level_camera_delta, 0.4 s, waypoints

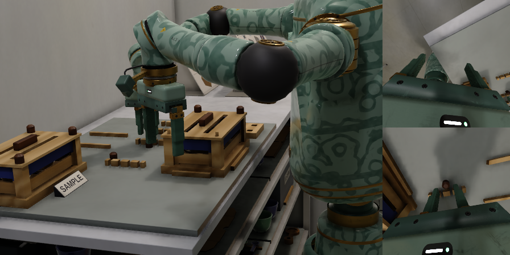R -145 435 1616, 0 100 0, -95 0 31, 35. L -68 320 1088, 0 100 0, -53 0 85, 96. Base. Camera 500, -1 26 97, 100 5 0

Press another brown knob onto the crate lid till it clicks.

R502538500500501500500 L500500500 B500500500
